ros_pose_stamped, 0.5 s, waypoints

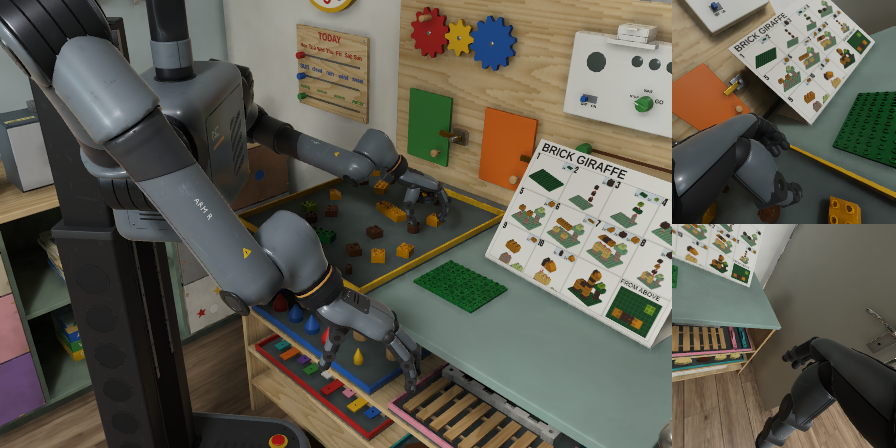R 395 -315 889, 0 0 -100, 100 0 0, 96, tips 17 -13 122, 29 106 123, 6 107 125, -18 107 121. L 492 351 783, 14 -2 -99, -95 -29 -13, 50, tips 17 -13 123, 27 -80 125, 6 -80 125, -13 -40 67. Base. Camera 438 -987 1464, -11 88 -47, 99 12 -1
right_pose: {position: {x: 0.3949, y: -0.3149, z: 0.8893}, orientation: {x: -0.707, y: -0.707, z: 0.000, w: 0.000}}
right_gripper: {position: 0.0960}
right_thumb: {thumb_x: 0.0168, thumb_y: -0.0127, thumb_z: 0.1219}
right_index: {index_x: 0.0291, index_y: 0.1060, index_z: 0.1235}
right_middle: {middle_x: 0.0056, middle_y: 0.1070, middle_z: 0.1246}
right_ring: {ring_x: -0.0180, ring_y: 0.1068, ring_z: 0.1211}
left_pose: {position: {x: 0.4918, y: 0.3510, z: 0.7826}, orientation: {x: -0.801, y: 0.595, z: -0.064, w: 0.033}}
left_gripper: {position: 0.0501}
left_thumb: {thumb_x: 0.0166, thumb_y: -0.0131, thumb_z: 0.1234}
left_index: {index_x: 0.0265, index_y: -0.0795, index_z: 0.1248}
left_middle: {middle_x: 0.0056, middle_y: -0.0798, middle_z: 0.1247}
left_ring: {ring_x: -0.0131, ring_y: -0.0402, ring_z: 0.0666}
base: {forward: 0.0000, left: 0.0000, turn_left: 0.000}

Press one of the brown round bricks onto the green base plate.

right_pose: {position: {x: 0.3949, y: -0.3151, z: 0.8892}, orientation: {x: -0.707, y: -0.707, z: 0.000, w: 0.000}}
left_pose: {position: {x: 0.4622, y: 0.4215, z: 0.7601}, orientation: {x: -0.830, y: 0.557, z: -0.006, w: 0.004}}
left_gripper: {position: 0.0505}
left_thumb: {thumb_x: 0.0165, thumb_y: -0.0129, thumb_z: 0.1233}
left_index: {index_x: 0.0264, index_y: -0.0797, index_z: 0.1248}
left_middle: {middle_x: 0.0056, middle_y: -0.0799, middle_z: 0.1247}
left_ring: {ring_x: -0.0131, ring_y: -0.0402, ring_z: 0.0665}
base: {forward: 0.0000, left: 0.0000, turn_left: -0.001}
